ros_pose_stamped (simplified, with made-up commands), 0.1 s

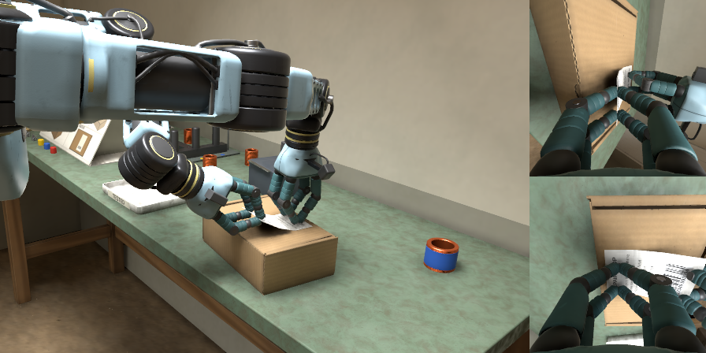R 573 14 93, 0 8 -100, -100 0 0, 0, tips 19 -4 131, 19 8 131, -19 6 131, -19 -6 132. L 481 11 108, 84 0 -54, 54 0 84, 0, tips 19 5 131, 19 -6 131, -19 -6 129, -19 5 130. Base. Camera 55 -698 454, 51 80 -32, 85 -52 4
right_pose: {position: {x: 0.5727, y: 0.0137, z: 0.0926}, orientation: {x: -0.708, y: 0.705, z: 0.030, w: 0.030}}
right_gripper: {position: 0.0000}
right_thumb: {thumb_x: 0.0187, thumb_y: -0.0041, thumb_z: 0.1309}
right_index: {index_x: 0.0186, index_y: 0.0083, index_z: 0.1310}
right_middle: {middle_x: -0.0186, middle_y: 0.0064, middle_z: 0.1312}
right_ring: {ring_x: -0.0186, ring_y: -0.0060, ring_z: 0.1315}
left_pose: {position: {x: 0.4812, y: 0.0107, z: 0.1076}, orientation: {x: 0.620, y: 0.622, z: 0.339, w: 0.338}}
left_gripper: {position: 0.0000}
left_thumb: {thumb_x: 0.0188, thumb_y: 0.0048, thumb_z: 0.1305}
left_index: {index_x: 0.0186, index_y: -0.0059, index_z: 0.1308}
left_middle: {middle_x: -0.0186, middle_y: -0.0065, middle_z: 0.1293}
left_ring: {ring_x: -0.0186, ring_y: 0.0048, ring_z: 0.1297}
base: {forward: 0.0000, left: 0.0000, turn_left: 0.000}

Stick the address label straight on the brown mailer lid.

right_pose: {position: {x: 0.5719, y: 0.0131, z: 0.0862}, orientation: {x: -0.708, y: 0.705, z: 0.031, w: 0.030}}
right_thumb: {thumb_x: 0.0187, thumb_y: 0.0044, thumb_z: 0.1269}
right_index: {index_x: 0.0186, index_y: -0.0047, index_z: 0.1250}
right_middle: {middle_x: -0.0186, middle_y: -0.0071, middle_z: 0.1247}
right_ring: {ring_x: -0.0186, ring_y: 0.0080, ring_z: 0.1245}
left_pose: {position: {x: 0.4813, y: 0.0105, z: 0.1073}, orientation: {x: 0.620, y: 0.622, z: 0.339, w: 0.338}}
left_thumb: {thumb_x: 0.0180, thumb_y: -0.0082, thumb_z: 0.1241}
left_index: {index_x: 0.0186, index_y: 0.0165, index_z: 0.1173}
left_middle: {middle_x: -0.0186, middle_y: 0.0115, middle_z: 0.1192}
left_ring: {ring_x: -0.0196, ring_y: -0.0096, ring_z: 0.1223}
